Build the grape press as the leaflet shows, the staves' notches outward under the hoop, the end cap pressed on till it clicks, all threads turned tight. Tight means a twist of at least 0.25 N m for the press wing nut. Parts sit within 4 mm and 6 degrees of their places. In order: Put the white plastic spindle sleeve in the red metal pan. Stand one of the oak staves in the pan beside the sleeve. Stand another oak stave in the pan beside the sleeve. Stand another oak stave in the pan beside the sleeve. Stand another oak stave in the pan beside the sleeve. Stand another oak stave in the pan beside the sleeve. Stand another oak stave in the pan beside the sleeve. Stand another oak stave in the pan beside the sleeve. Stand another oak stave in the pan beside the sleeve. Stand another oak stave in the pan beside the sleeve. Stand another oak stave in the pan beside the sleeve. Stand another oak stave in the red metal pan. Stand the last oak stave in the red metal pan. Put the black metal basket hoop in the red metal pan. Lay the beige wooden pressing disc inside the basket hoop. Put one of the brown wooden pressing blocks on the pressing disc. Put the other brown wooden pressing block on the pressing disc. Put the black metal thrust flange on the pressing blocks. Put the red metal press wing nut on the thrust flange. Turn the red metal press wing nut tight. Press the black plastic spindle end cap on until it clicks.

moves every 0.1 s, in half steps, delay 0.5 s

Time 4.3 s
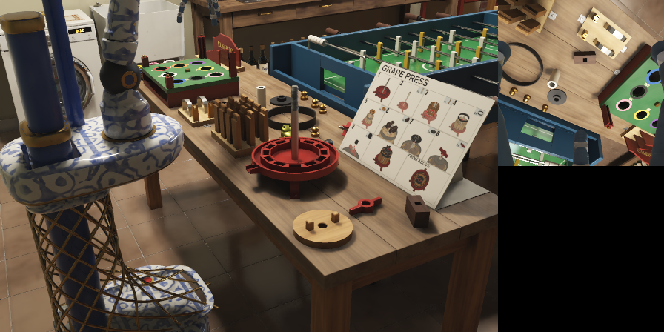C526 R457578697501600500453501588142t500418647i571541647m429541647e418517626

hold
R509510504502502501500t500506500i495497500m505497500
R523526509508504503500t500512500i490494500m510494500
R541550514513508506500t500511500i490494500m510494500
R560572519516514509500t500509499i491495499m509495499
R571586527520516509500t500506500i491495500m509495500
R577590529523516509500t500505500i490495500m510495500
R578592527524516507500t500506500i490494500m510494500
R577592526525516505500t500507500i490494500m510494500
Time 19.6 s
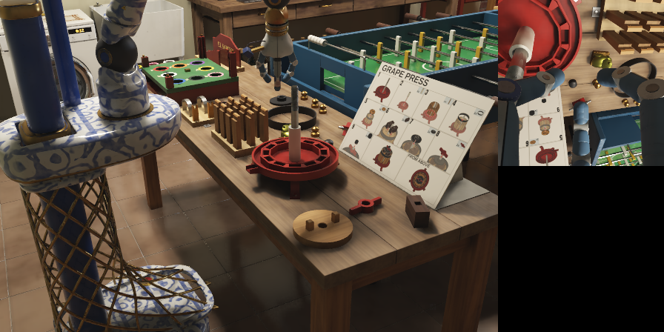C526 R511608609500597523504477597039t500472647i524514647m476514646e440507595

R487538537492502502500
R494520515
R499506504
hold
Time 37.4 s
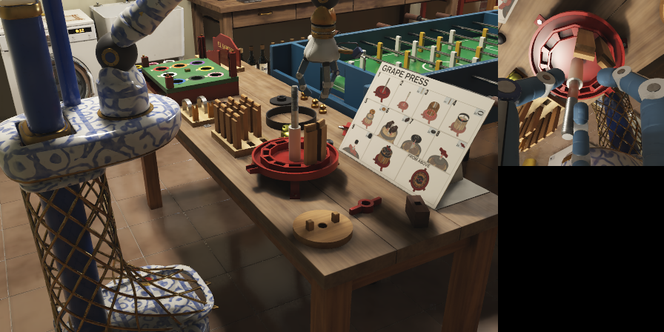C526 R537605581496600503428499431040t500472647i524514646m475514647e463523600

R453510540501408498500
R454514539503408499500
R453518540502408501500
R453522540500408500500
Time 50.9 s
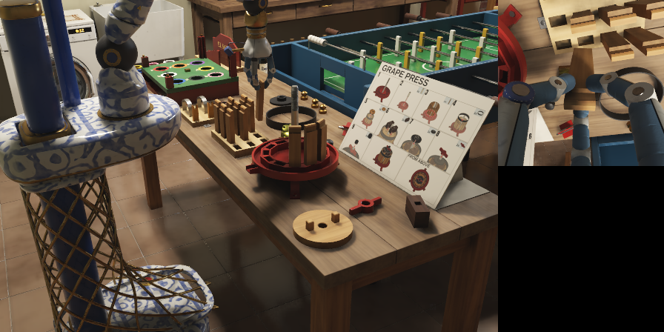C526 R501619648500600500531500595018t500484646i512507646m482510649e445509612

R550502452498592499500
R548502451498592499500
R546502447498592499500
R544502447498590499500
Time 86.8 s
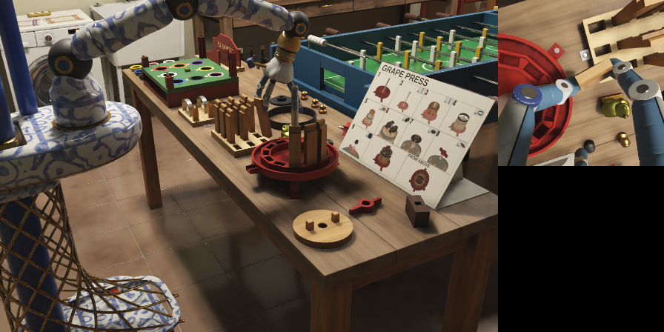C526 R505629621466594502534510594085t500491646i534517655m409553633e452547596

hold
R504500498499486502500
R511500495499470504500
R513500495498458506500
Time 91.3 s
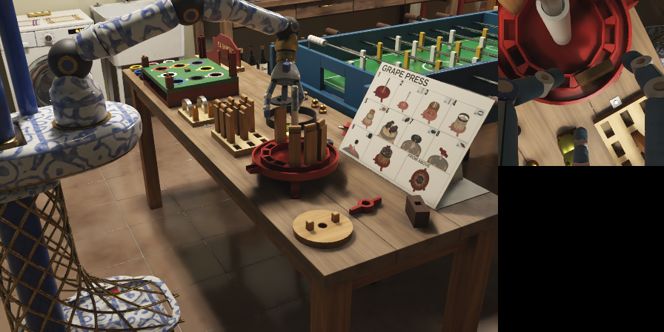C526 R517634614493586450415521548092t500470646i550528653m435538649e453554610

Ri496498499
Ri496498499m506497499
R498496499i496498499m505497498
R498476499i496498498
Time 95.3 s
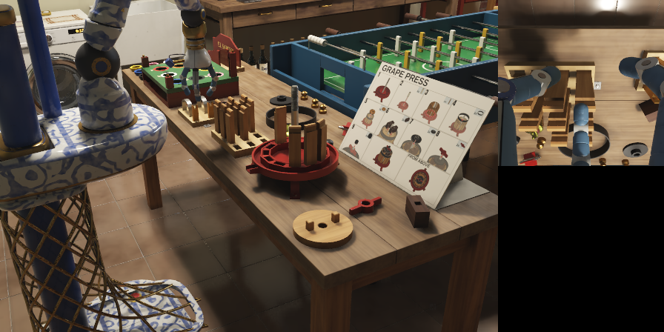C526 R455630655500600500508500600059t500468646i544526646m474515647e431506605

B509490500
hold
hold
hold
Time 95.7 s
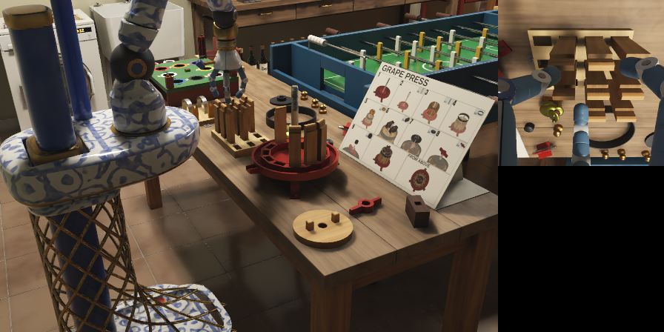C526 R478630647499600500508500600059t500468646i544526646m474515647e453506598

hold
Rt500503500i497498500m502499500
Rt500504500i492495500
Ri489494500
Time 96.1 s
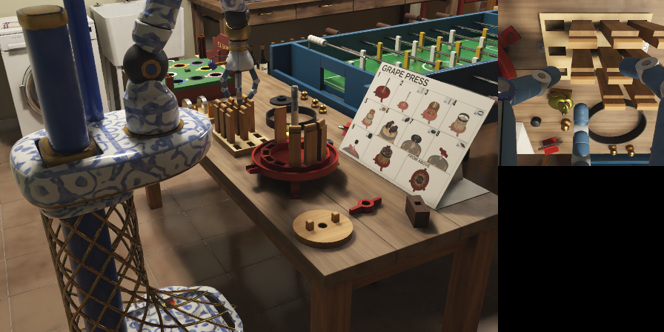C526 R485630645500600500508500600059t500468646i544526646m474515647e460506596

Ri490494500
Ri490494500
Ri490494500
Rt500502500i498499500m503498499
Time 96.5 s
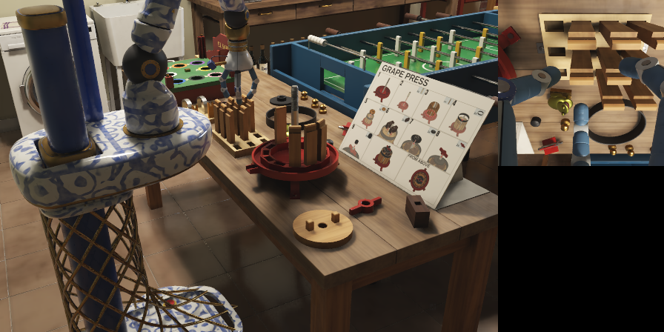C526 R485630645500600500508500600059t500468646i544525646m474515647e460506596

Rt500506498i496498498m508495497
R500504500t500499500i497498500m500500501
R503518502t500501499i496497499m502499499
R505532506t500497501i498499501m496503501
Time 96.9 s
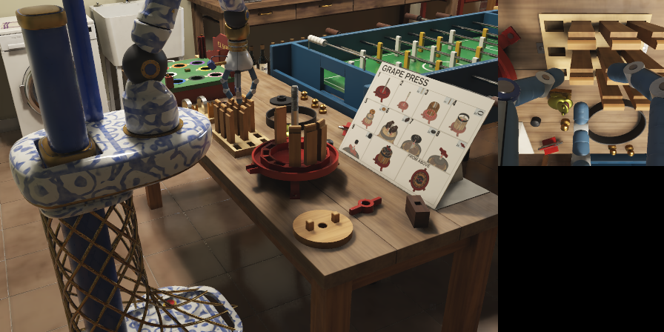C526 R485630645500600500508500600046t500472646i532519646m475514647e460506596

R504540505500502500500
R502542501m497502501
R500542500
R501536498
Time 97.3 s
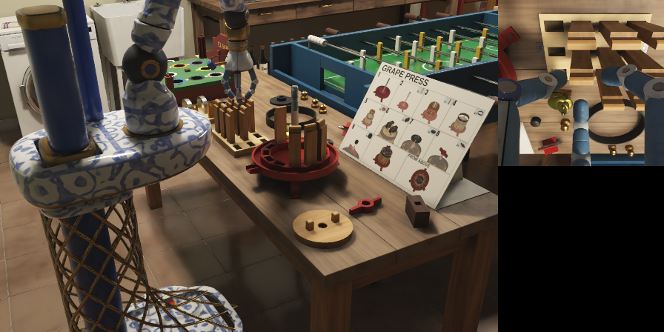C526 R485630645500600500508500600036t500475645i527515645m480511645e460507596

R500520500
hold
hold
hold
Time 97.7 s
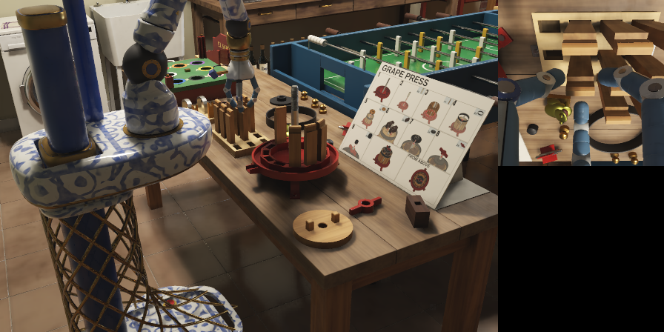C526 R486638646500600500509500600039t500473646i525514646m477514646e466510601

Rt500504502i497498501m503498501
hold
Rt500505501
Rt500508499i497498501m503498501
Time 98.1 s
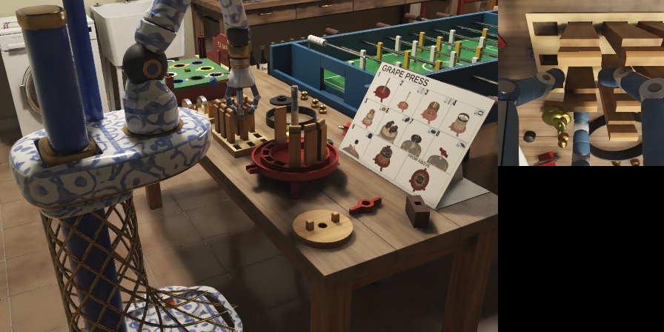C526 R486643646500600500509500600040t500473646i525514646m476514646e468513603

Ri496498500m503498501
Ri496498500
Ri495497499m504497500
Ri496498499m505497499
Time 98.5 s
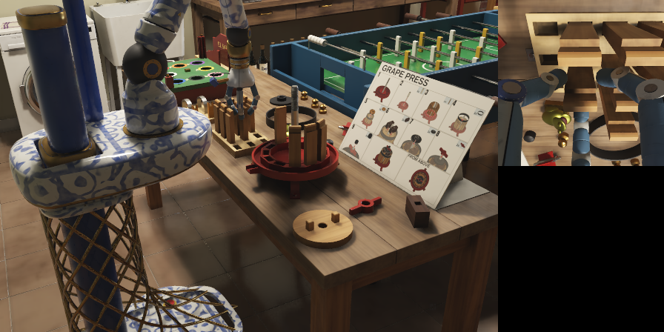C526 R486643646500600500509500600034t500476648i523513647m478513647e468513603

Ri497498499m505497498
Rt500500499i497498499m506497498
Ri495498499m506497498
Rt500501498i494498498
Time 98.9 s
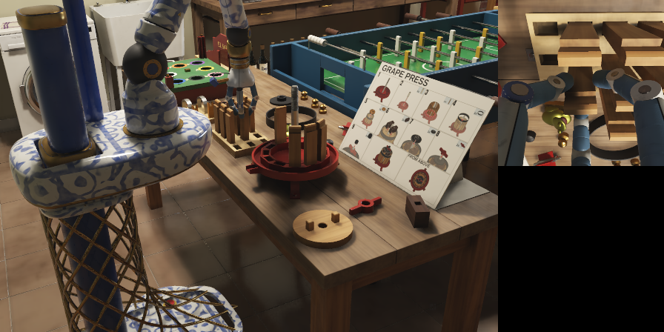C526 R486643646500600500509500600025t500483647i519511648m481511648e468513603

R500496500i493499497
R498480499t500503499i492500497
R501458498i492500497
R504434498500504500500
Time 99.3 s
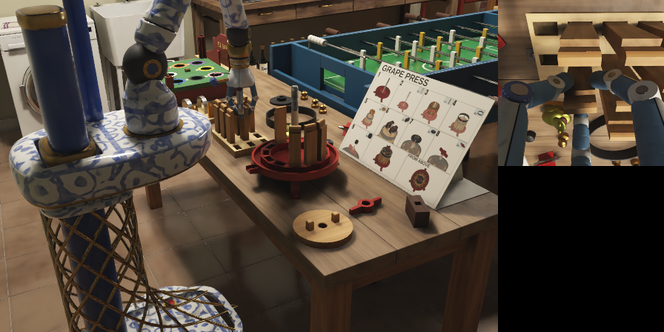C526 R486643646500600500509500600021t500482647i517509647m483510648e468513603

R511416495500514500500
R527408485500538500500
R546410476499562502500
R559430470499580502500
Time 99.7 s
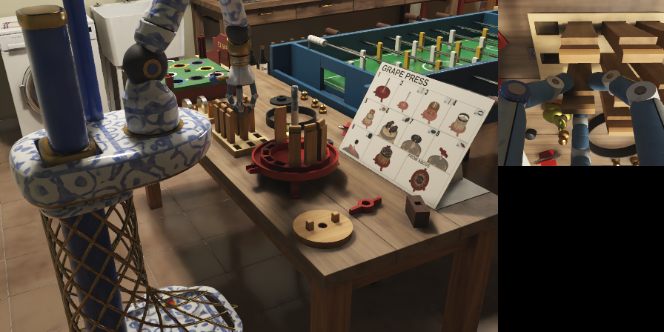C526 R486640646500600500509500600020t500483646i515509646m482509648e467512602

R567454466500590500500
R570474466500594500500
R568486464499592502500
R565492462499592502500
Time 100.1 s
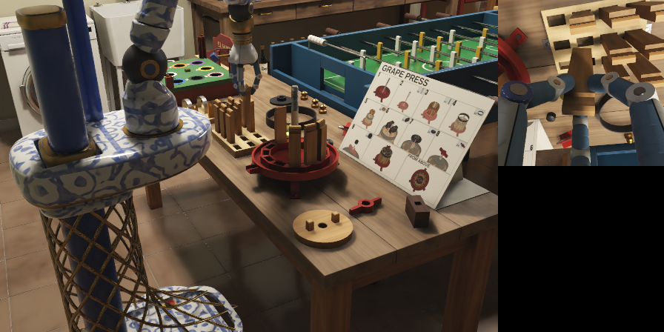C526 R490622644500600500528500596019t500484646i513508646m482509649e458505594

R563494461498592499500
R561494457498592499500
R558494455498590499500
R555492453497592498500
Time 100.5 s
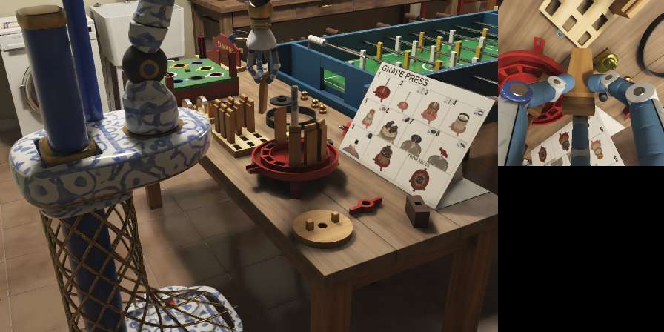C526 R504613636500600500582500557019t500484646i513508646m482509649e455503590

R552494449497594498500
R549494446497592501500
R544492443497592501500
R542494439497592501500
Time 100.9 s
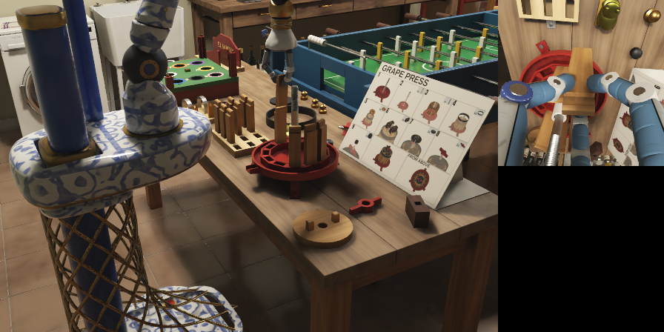C526 R518611628499600500600501491019t500484646i513508646m482509649e460505591

R541494436497592501500
R541496434496592502500
R538502434498592503500
R537512436498592503500e536520491
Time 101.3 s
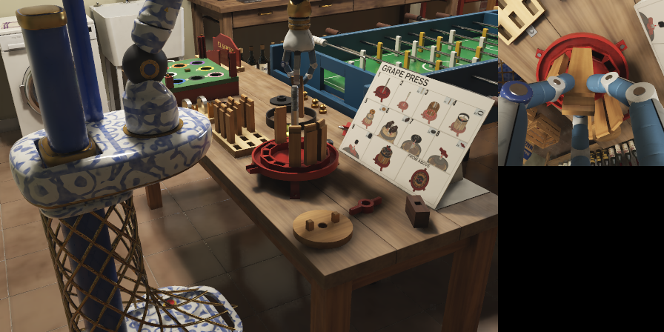C526 R530610616499600498570500428019t500484646i513508646m482509649e463507591

R536524437498588503500
R530542450498568503500
R518556466499546502500
R509554484500522500500
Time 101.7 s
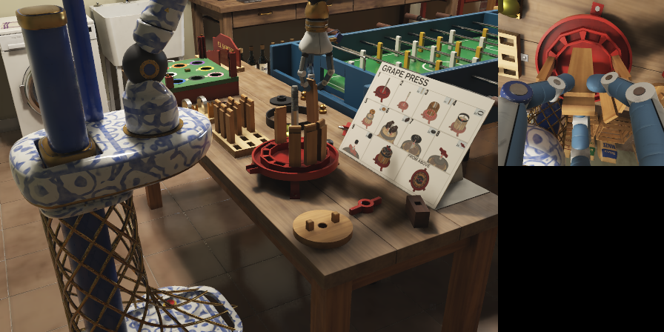C526 R539609602496600498507498400019t500484646i513508646m482509649e468509591

R502540494
R500520500
hold
R500500500
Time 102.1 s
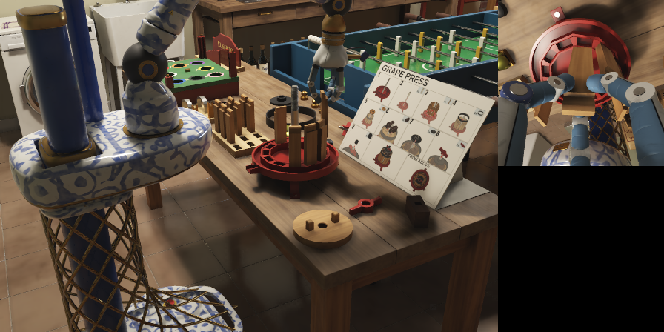C526 R546617590493600500451497413019t500484646i513508646m482509649e477514589

hold
hold
R498504499503500502500
R499510497507500505500
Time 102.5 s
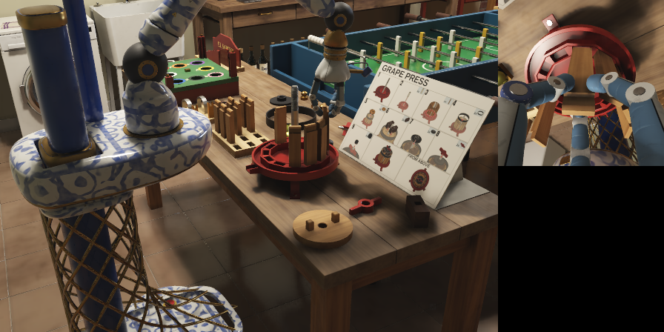C526 R546624589493600501446497416019t500484646i513508646m482509649e481518590

R499512497
R498514499
R499514502
R500516500
R500520500
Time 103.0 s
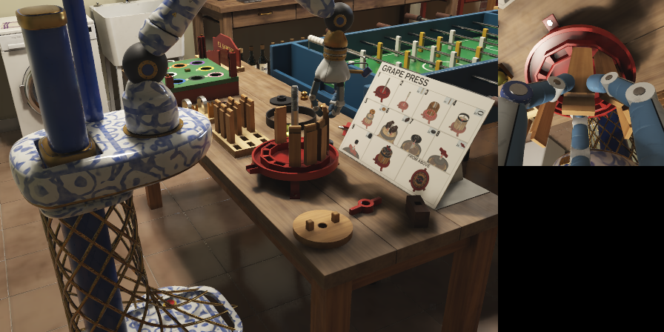C526 R546624589492600502446497416019t500484646i513508646m482509649e481518590

R500522500
R500514500
R500504500
hold
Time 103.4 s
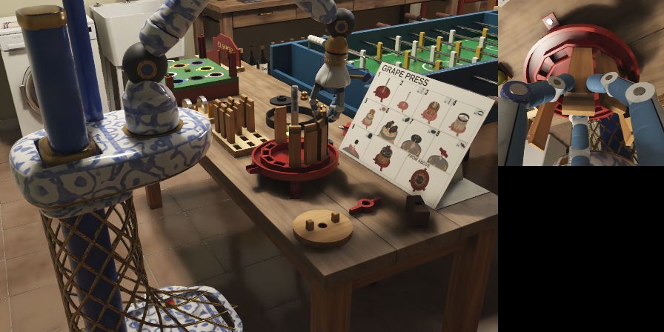C526 R546627588491600504446498416019t500484646i513508646m482509649e483520589

hold
Rt500499501i501500501m504499499
Rt500499500i500500501m501500500
Ri501501500m499500500
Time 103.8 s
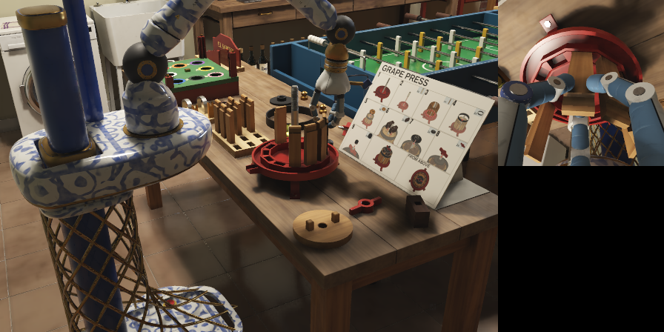C526 R546631588491600504446498416018t500484646i513508646m482509649e485521589

Rt500498500m498501500
Rt500498500i502502499
Rt500497500i503502500m498502500
Rt500491500i508505500m493504498
R500498500i509505501m495504498
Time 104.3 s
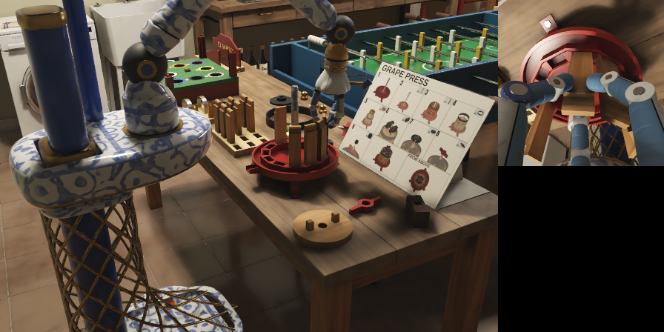C526 R546631588491600504446498416020t500483646i514508646m481510649e485521589

R500494500m497503498
R500480500m500501499
R500460500
R496432509500490500500
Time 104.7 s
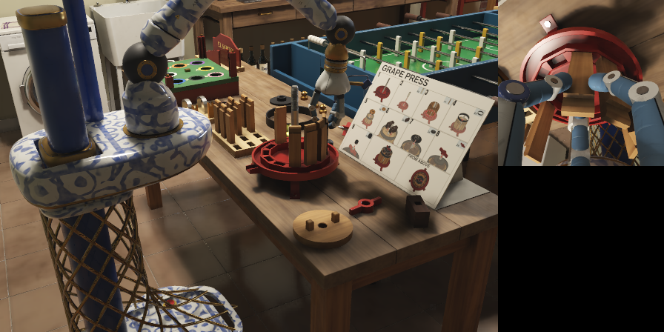C526 R546632588491600504446498416025t500480646i516510646m479511649e485521589

R488412521500476500500
R478420543498450499500
R467444565498424496500
R461470578501410496500
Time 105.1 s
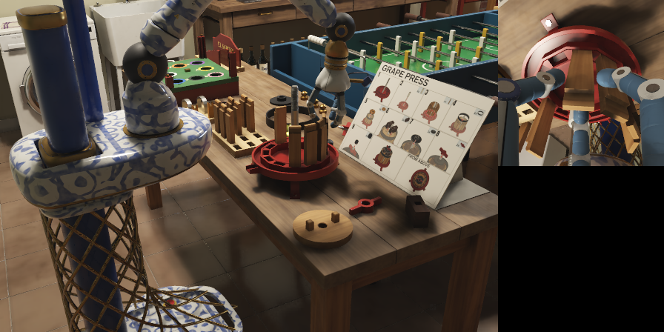C526 R546628589491600504446498416039t500473646i523514646m475514647e484521589

R459488581501406496500
R458500578503406495500
R457506577503406495500
R454510570502406497500
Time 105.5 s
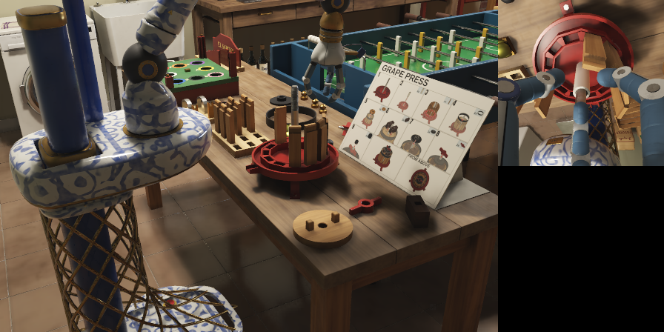C526 R543612595492600501471498404039t500473646i524514646m475514647e476514589

R450510565504406498500
R445510559504404501500
R439510553504404501500
R434510547503406499500
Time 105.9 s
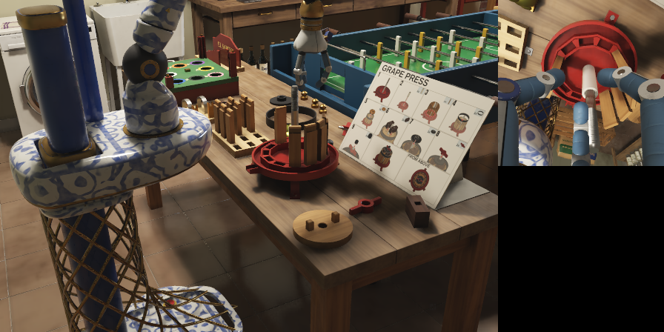C526 R533610613497600497541499409039t500473646i524514646m475514647e467509592

R431510540503406499500
R427510532502406501500
R421510526502406501500
R416512523502404501500
